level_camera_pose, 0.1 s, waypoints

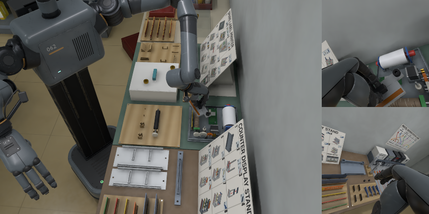R -348 648 332, 0 100 0, 65 0 -76, 96, tips 17 -13 122, 29 106 123, 6 107 125, -18 107 121. L 129 986 827, 0 100 0, -92 0 -38, 9, tips 17 -34 123, 25 -59 125, 6 -59 125, -13 -42 57. Base. Camera 1125, -4 77 64, 100 5 0
R413662333500600500565500424096t500500500i500500500m500500500r500500500 L532747457500600500408500462009t500500500i500500500m500500500r500500500 B500500500

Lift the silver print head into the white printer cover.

L523747468500600501451501413000t502483494i499511496m500510495
